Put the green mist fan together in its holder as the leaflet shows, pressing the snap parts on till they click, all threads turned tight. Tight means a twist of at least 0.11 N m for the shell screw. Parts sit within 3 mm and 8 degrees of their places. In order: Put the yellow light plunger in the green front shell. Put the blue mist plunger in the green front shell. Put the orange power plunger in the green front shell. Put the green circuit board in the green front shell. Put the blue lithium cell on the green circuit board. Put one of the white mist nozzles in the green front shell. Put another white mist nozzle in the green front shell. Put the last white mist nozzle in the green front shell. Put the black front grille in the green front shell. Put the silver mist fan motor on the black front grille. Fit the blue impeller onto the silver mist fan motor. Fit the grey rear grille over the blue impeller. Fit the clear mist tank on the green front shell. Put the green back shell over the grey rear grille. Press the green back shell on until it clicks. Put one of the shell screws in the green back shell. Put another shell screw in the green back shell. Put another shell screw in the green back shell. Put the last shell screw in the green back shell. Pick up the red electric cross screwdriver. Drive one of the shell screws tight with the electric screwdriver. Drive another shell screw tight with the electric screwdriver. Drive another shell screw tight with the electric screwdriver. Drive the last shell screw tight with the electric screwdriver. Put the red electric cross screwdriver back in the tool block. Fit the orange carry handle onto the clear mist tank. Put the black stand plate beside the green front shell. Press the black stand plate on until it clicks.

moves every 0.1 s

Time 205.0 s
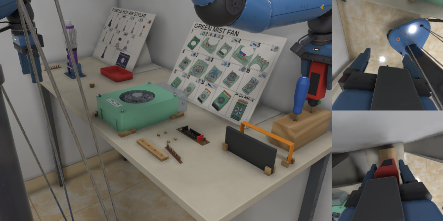C525 R609574453520597516562500422062e527514406 L399575469500600500561500421094e376522393

hold
hold
hold
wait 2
R500498500500500500500
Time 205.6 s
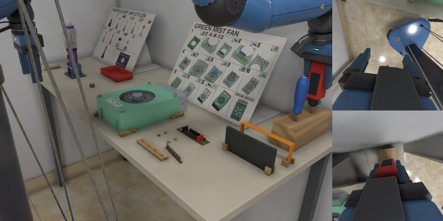C525 R609574453520597516562500422046e527514406 L399575469500600500561500421094e376522393

R500489500
R500478500
R499471500
R499469499
